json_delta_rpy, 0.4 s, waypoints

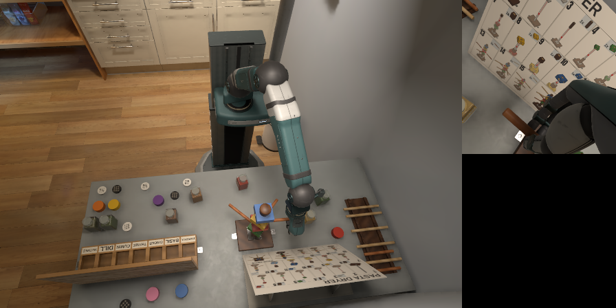R 611 135 194, -45 4 -89, 90 1 -45, 6, tips 14 36 124, 21 57 125, 4 57 126. Base. Camera 846 -148 1115, -50 8 -86, 11 99 3

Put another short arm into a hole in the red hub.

{"arm": {"position": {"x": -0.2, "y": -8.8, "z": 0.1}, "rotation": {"roll": -0.6, "pitch": 1.3, "yaw": 1.5}, "grip": 0.00, "thumb": {"thumb_x": 0.6, "thumb_y": 18.9, "thumb_z": -6.9}, "index": {"index_x": -1.1, "index_y": -11.8, "index_z": -4.6}, "middle": {"middle_x": 0.5, "middle_y": -7.3, "middle_z": -3.1}}}
